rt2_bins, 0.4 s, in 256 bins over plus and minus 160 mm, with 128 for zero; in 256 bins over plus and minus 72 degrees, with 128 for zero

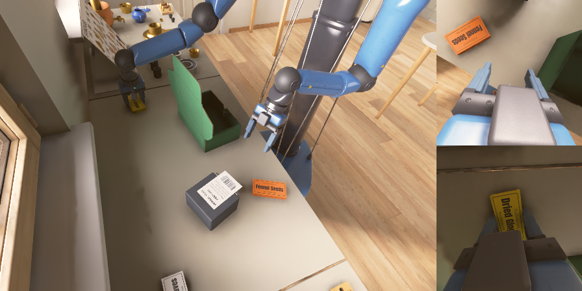R 584 -448 17, -6 -20 -98, -96 26 0, 56. L 439 92 93, 38 0 -93, 0 -100 0, 75. Base. Camera 945 355 710, -49 -42 -76, -70 72 5

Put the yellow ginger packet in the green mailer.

0 127 127 142 128 128 129 112 128 128 128 128 128 128 51 128 128 128
